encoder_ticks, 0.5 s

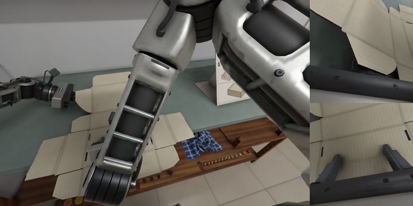R joints 120 -17 -124 124 -125 80 -32, 360 47 18, 79 5 -62, 6 -100 0, 90. L joints 84 40 -103 57 -18 65 -97, 570 160 30, 6 -88 -47, -100 -6 0, 0. Torso joints 344. Base. Camera 120 -19 364, 73 -17 -67, -23 -97 0
3408,1857,636,3454,620,2956,1683,90,3003,2507,875,2692,1846,2790,947,0,344,0,0,2048

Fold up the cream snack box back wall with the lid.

3395,1861,625,3448,621,2933,1677,90,3011,2450,900,2598,1844,3014,886,0,342,0,0,2048
